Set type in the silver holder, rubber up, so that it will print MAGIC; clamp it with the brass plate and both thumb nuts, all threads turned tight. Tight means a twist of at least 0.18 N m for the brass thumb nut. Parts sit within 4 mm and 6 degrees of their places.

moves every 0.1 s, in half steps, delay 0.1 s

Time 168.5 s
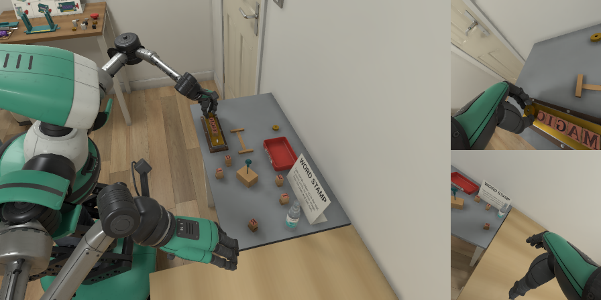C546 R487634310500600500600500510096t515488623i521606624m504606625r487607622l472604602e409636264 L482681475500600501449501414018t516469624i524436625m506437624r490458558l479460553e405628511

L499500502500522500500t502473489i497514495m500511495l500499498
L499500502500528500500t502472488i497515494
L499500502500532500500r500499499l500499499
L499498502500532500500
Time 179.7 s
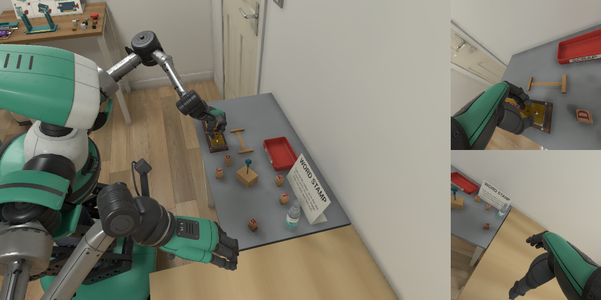C546 R487634310500600500600500510096t515488623i521606624m504606625r487607622l472604602e409636264 L490676439498600501440500420019t515471624i524437625m506438625r490457556l478458551e430618491

L503506492
L502506494
L501506498
L500506500
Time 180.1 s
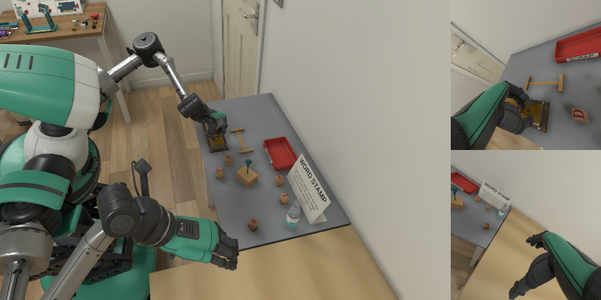C546 R487634310500600500600500510096t515488623i521606624m504606625r487607622l472604602e409636264 L491678438498600501440499420019t515471624i524437625m506438625r490457556l478458551e431619490

L499506502
L497506501
L498506499
L500508500
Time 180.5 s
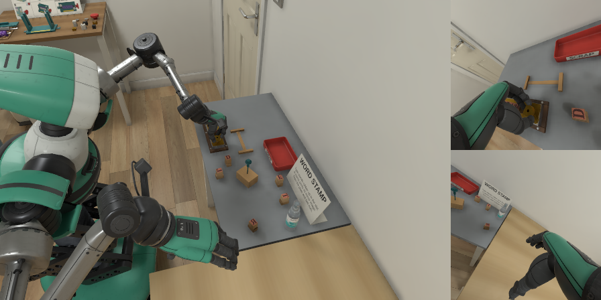C546 R487634310500600500600500510096t515488623i521606624m504606625r487607622l472604602e409636264 L491679438498600501440500420019t515471624i524437625m506438625r490457556l478458551e431620490

L500508500
hold
Lt501490498
L500500500t501489497i499504499m500506498
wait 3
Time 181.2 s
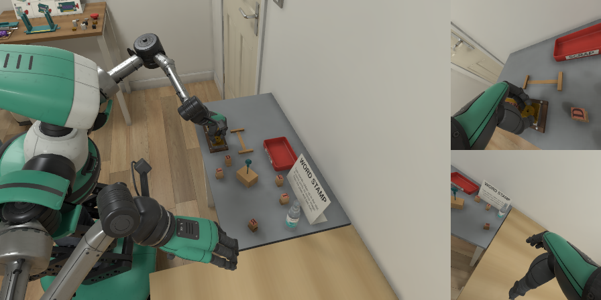C546 R487634310500600500600500510096t515488623i521606624m504606625r487607622l472604602e409636264 L491680438498600501440500420019t515471624i524437625m506438625r490457556l478458551e431620490

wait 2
L499500502500512500500
L499500502500528500500
L500500500498558499500
L500502500497586501500t500488496i499505498m500506497e441512562
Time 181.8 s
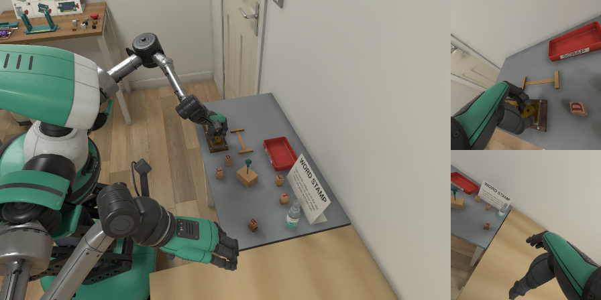C546 R487634310500600500600500510096t515488623i521606624m504606625r487607622l472604602e409636264 L491680438498600501423499436019t516471624i524437625m506438625r490457556l478458551e427621495

L500500500497600501500t500487496
L500500500498604499500m500507497
L500500500496604499500i499506499
L500500500496602501500e447524537
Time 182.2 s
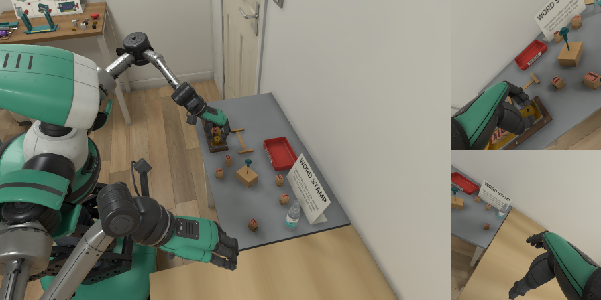C546 R487634310500600500600500510096t515488623i521606624m504606625r487607622l472604602e409636264 L491680438498600502400498506018t516470624i523437625m506438625r490457556l478458551e414627507

L500500500497592501500t499487497
L500498500498576499500
L500498500496546499500
hold
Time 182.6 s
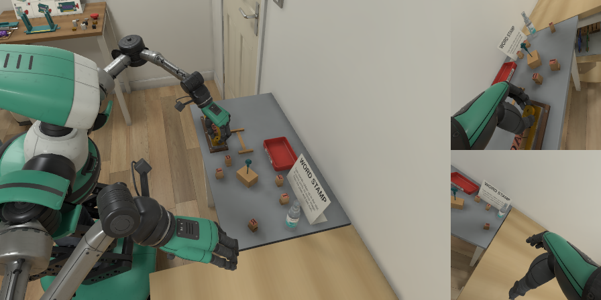C546 R487634310500600500600500510096t515488623i521606624m504606625r487607622l472604602e409636264 L491680439498600501417498556018t516471624i523437625m506438625r490457556l478458551e409630510

Lt498489497i499505498m500505498
Lt498491498i500504499
Lt498493498i500503499m500503499
L498498499t500498500i500501500m500501500
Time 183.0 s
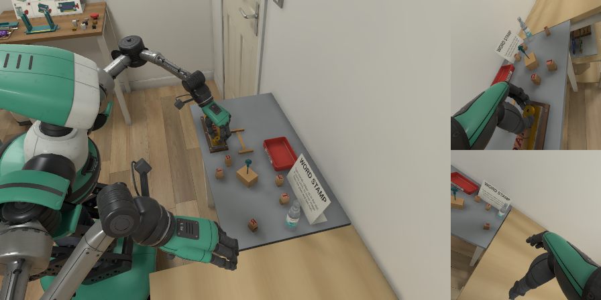C546 R487634310500600500600500510096t515488623i521606624m504606625r487607622l472604602e409636264 L491680439499600501418499557019t516471625i524437625m506438625r490457556l478458551e409630510

L496498499502492501500t501500500i500499500m500499500
L496498499502460501500t500501500i499499500
L499500497502428501500t500502500i499498500m500499500e511478491
L498500499502406501500t500503500i500498500m500499500
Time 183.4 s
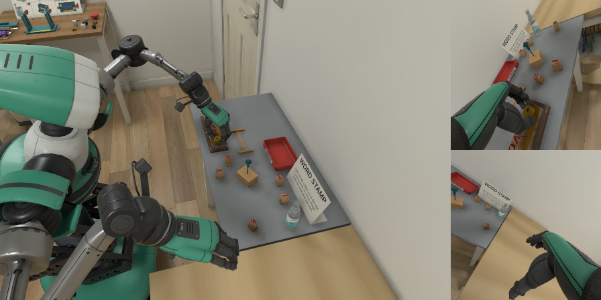C546 R487634310500600500600500510096t515488623i521606624m504606625r487607622l472604602e409636264 L491680438498600501406497533023t516472625i523435625m506435626r490457556l478458551e410628509

L500500500503394499500i500498500m500499499
L500500500503388497500t500501500i500499500e566468451
L502498501503388499500
L502498501504394499500e573470430
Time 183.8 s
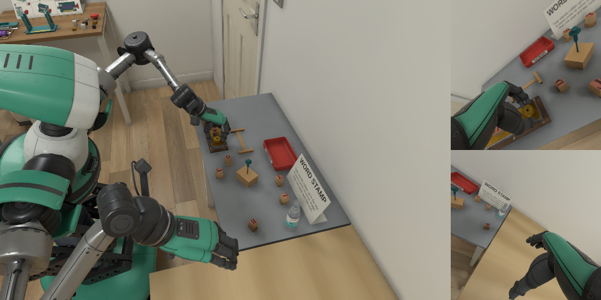C546 R487634310500600500600500510096t515488623i521606624m504606625r487607622l472604602e410636264 L491680439498600500411498455026t516474625i523433625m506434625r490457556l478458551e422622500

L501498498504404499500t499496500i500502500m501501501r500503511l501503509
L498496499504440499500t500496499m501500500r500503510
L498500499502482501500t500486496i500506498m500505498r500501507l501502506
L499500502500530500500t500499500i500501500m500501500r500500503l500500502
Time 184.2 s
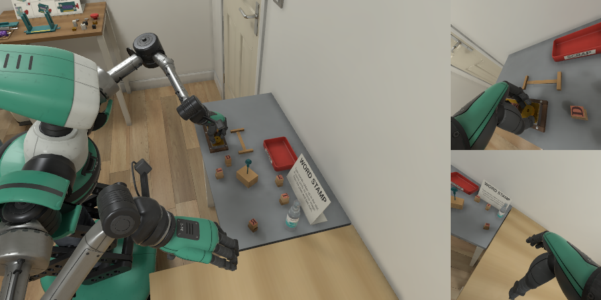C546 R487634310500600500600500510096t515488623i521606624m504606625r487607622l472604602e409636264 L491680438498600501438500421021t515470624i523435625m507435625r490460565l479461559e431620490

L499500502499570502500t500491498i500505499m500505499r500499500l500500499
L499498502497596501500t502481494i499509498m500509497r500500497l500500498e436514565
L500500500497608501500t502473490i498513496m499512495r500500497l501500497
L500500500498612499500t501476492i498511497m499510496r500500497
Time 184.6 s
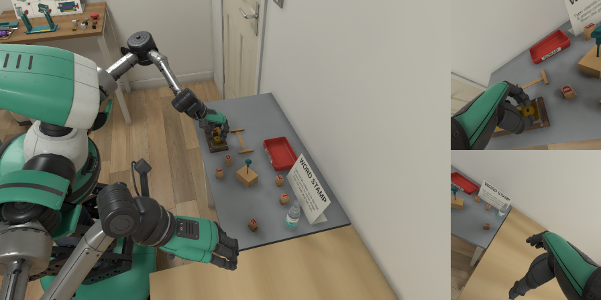C546 R487634310500600500600500510096t515488623i521606624m504606625r487607622l472604602e409636264 L491680438497600501404497473018t516469624i524436625m506437625r490460563l479461557e419623502

L500498500496610499500t501480493i498509497m499509497r500500497l501499497e434530549
L500498500496604499500t501482494i499509497m500508497
L500498500496596499500t500486496i499507498m500506498
L500498500496564499500t500494498i500503499m500503499r500500501l500500501
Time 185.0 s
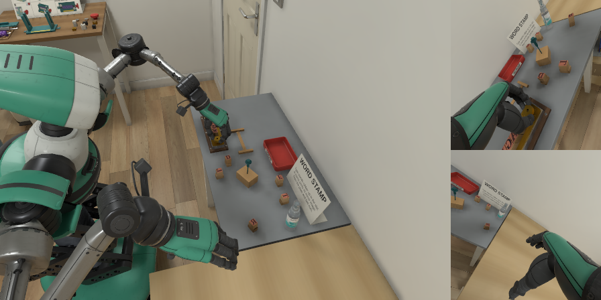C546 R487634310500600500600500510096t515488623i521606624m504606625r487607622l472604602e410636264 L491680438498600502412497547018t516469624i523436625m506437625r490460560l479460554e410629509

L500498500498522499500t501500500i500499500m500500499
L501498498500474500500t500501500i500499500m500499500e501488498
L499500497500432500500t500501500i500498500m500498500l500501501
L498500499503406499500t500501500i500498500m500498500
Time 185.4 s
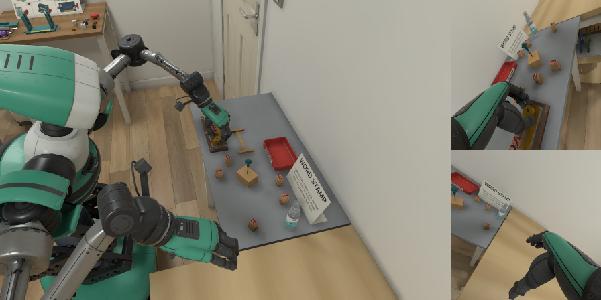C546 R487634310500600500600500510096t515488623i521606624m504606625r487607622l472604602e409636264 L491680438498600501407497536022t516472624i524435625m505435625r490460562l479461556e410628509

L500500500503392499500i500498500
L502498501503386499500
L502498501503386499500
L502498501504392499500t500501500r500500501e575472430
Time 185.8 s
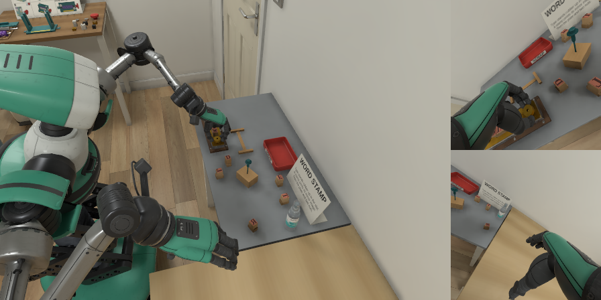C546 R487634310500600500600500510096t515488623i521606624m504606625r487607622l472604602e409636264 L491680438498600500409498458024t516472624i524433625m505434625r490460562l478461556e422623500

L500498500504402499500t499498500i500501500m501500501r500500504l501500503
L500498500504434499500i500501500
L500500500503476499500t500489497i500504499m500504499r500500502l500499501
L499498502502526501500t502479493i499509497m500509496r500499498l500499498
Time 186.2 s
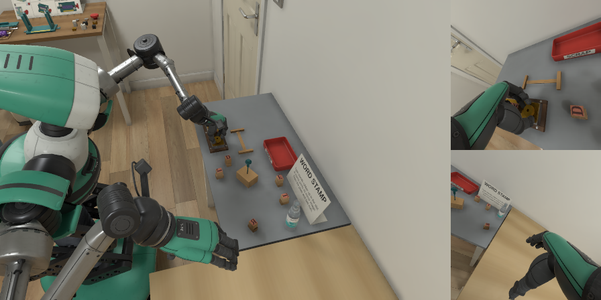C546 R487634310500600500600500510096t515488623i521606624m504606625r487607622l472604602e410636264 L491680438498600500439499421022t515471624i524434625m506434625r490460565l479461559e431621491

L499498502500566500500t503474490i498512496m499511495r500500497
L499498502498594499500r500500497l501499497e436512565
L499498502498608499500t502474490i498513496m500511496r500500497
L500498500498612499500r500500497l501499498
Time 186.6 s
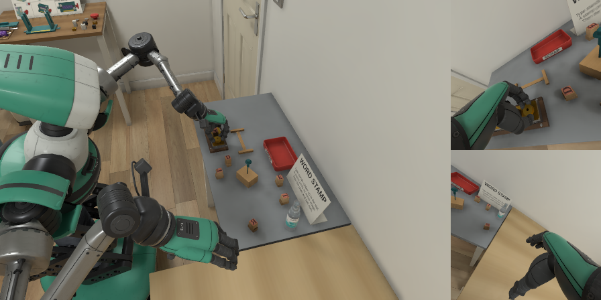C546 R487634310500600500600500510096t515488623i521606624m504606625r487607622l472604602e409636264 L491680438498600501404498471018t515468624i523435625m505436624r490460562l479460555e420624502

L500498500497610501500t502475490r500500497l500500498e435524548
L498498499496604501500t502477491i499512497m500510496l500500498
L498496499496598499500t502480493i499510497m500509496r500500498
L500496500496568499500t501491498i499504499m500504499r500499500
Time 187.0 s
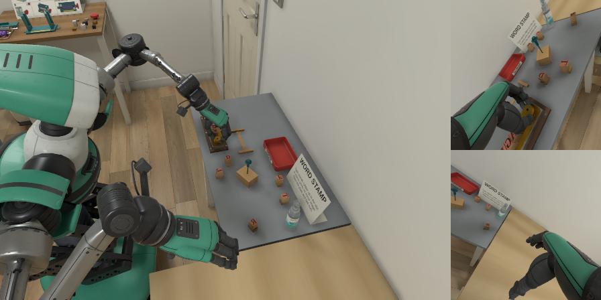C546 R487634310500600500600500510096t515488623i521606624m504606625r487607622l472604602e409636264 L490680438498600502411497546018t514468624i524436625m506435625r490460559l479460553e410629509

Lt501500500i499500500m500501500r500500501l500500501
L501498498500478500500t500501500i499498500m500499500
L498498499503436499500i500498500m500498500
L498500499503410499500e522476484
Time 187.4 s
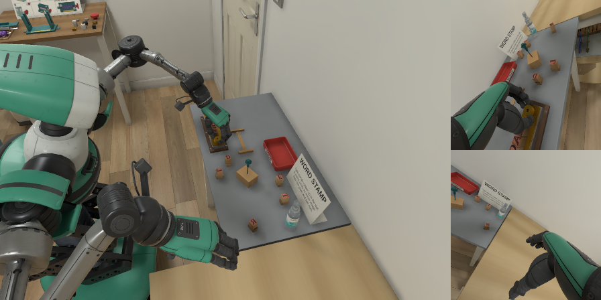C546 R487634310500600500600500510096t515488623i521606624m504606625r487607622l472604602e409636264 L490680438498600501407497538022t514471624i523434625m506434625r490460560l478460554e410629509

L500500500503396499500
L502500501503390499500
L502498501503386497500e574468439
L502498501505390498500m500501500
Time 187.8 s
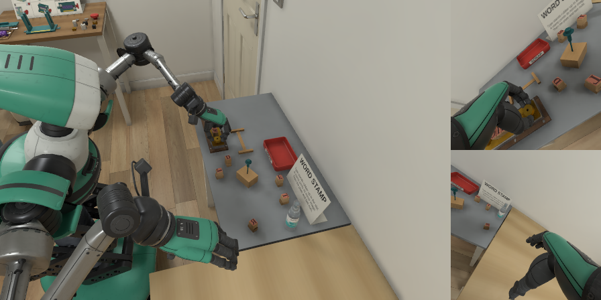C546 R487634310500600500600500510096t515488623i521606624m504606625r487607622l472604602e410636264 L490680438498600500408498461023t514471624i524433625m506433625r490460560l478460554e421623501

L502498501504398499500t501501500i500499500m500500501r500500503l501501503e569476428
L500500500503428499500i500503500m500504500r500500506l501501506
L500498500503468499500
L499500502502516501500t501500500
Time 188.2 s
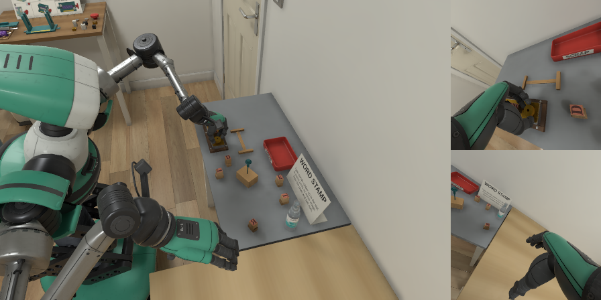C546 R487635310500600500600500510096t515488623i521606624m504606625r487607622l472604602e409636264 L491680438499600500439499421023t514472624i524435625m506435625r490460565l479461559e431620491

L499500502500558500500t501495499i500501500
L499498502500588500500t502487497i499504499m500505498r500500498l500500498e441512562
L498498499497606501500t502479494i499508498m500508497r500500497
L498498499497610501500t501477492i499510497m500510496l500500497
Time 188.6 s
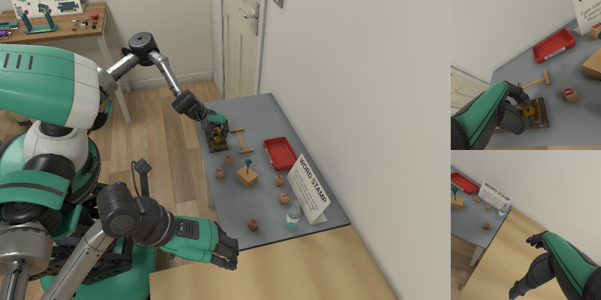C546 R487634310500600500600500510096t515488623i521606624m504606625r487607622l472604602e409636264 L491680438497600501406498467019t516469624i523435625m506437625r490460564l479461558e420623501

L500498500498610499500t501478491i499511496m499511495r500500497l501500497e431526553
L500498500496606499500t500479493r500500497
L499498497496600501500t500482494i498510497m500511496r500500497l501499498
L500496500496576499500t500491497i499505499m501505498r500500499l500500499
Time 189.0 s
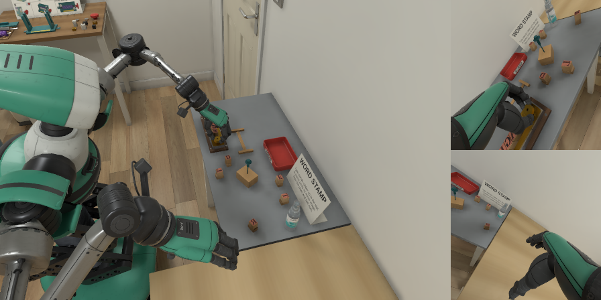C546 R487634310500600500600500510096t515488623i521606624m504606625r487607622l472604602e409636264 L491680438497600502410497543017t515469624i524436624m505437625r490460561l479460555e410629509

L500498500496536499500t501500500i500499500m501500500r500500502l500500501
L498498499500488500500t501500500i500498500m500499500r500500502
L499498497502444501500t500501500i500498500m500498500e506480494
L499500497502414501500
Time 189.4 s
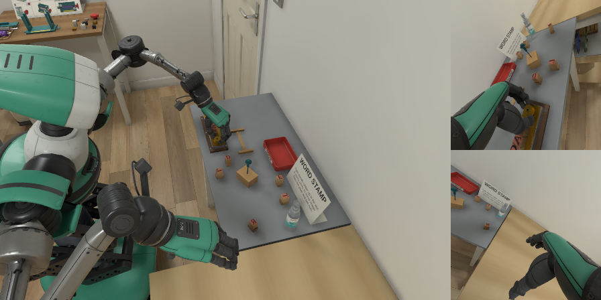C546 R487634310500600500600500510096t515488623i521606624m504606625r487607622l472604602e409636264 L491680438498600501409497541022t515471624i524434625m506435625r491460562l479460556e410628509

L500498500503398499500i500499500
L500500500503390497500e556468460
L502498501503386497500
L502498501503388499500
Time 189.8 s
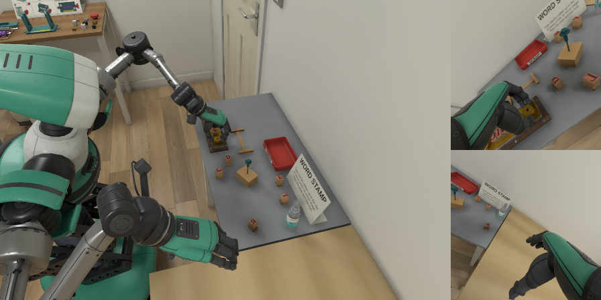C546 R487634310500600500600500510096t515488623i521606624m504606625r487607622l472604602e409636264 L490680438498600500406498465023t515471624i524433625m506434625r491460562l479460556e420623501

L500498500504396499500i500501500e571478429
L500498500504420499500t501499500
L500498500504458499500
Lt501499499
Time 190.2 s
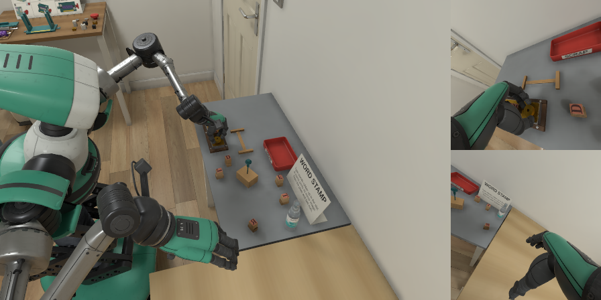C546 R487634310500600500600500510096t515488623i521606624m504606625r487607622l472604602e409636264 L491680438498600500439499421023t515471624i524434625m506434625r491460562l479460556e431620490

Lt501499499
hold
L502498501t499502501i500503501m500503501r499500504l500501503
Lt499503501m500503500
L502498501500518500500t499498500i499500500m500501499
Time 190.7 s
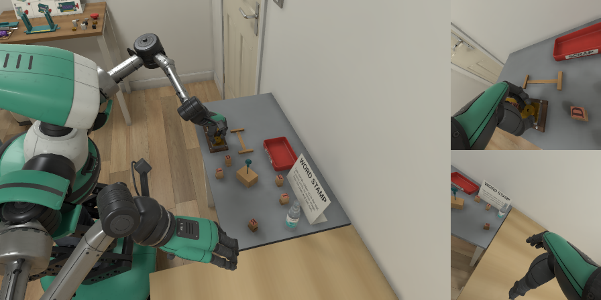C546 R487634310500600500600500510096t515488623i521606624m504606625r487607622l472604602e409636264 L491680438498600501440500420023t516473624i524435626m506436626r490460564l479461558e431620490

L502498501498554499500t501483496i499506498m500507497r500499499l500499499
L500498500498584499500t502475492i498510496m499511495r500500497l501500497e443508561
L499498502498602499500t501480494i499508498m499509497l501500497
L499498502497610501500t500480493i499508497m499510496r500500497l501500497
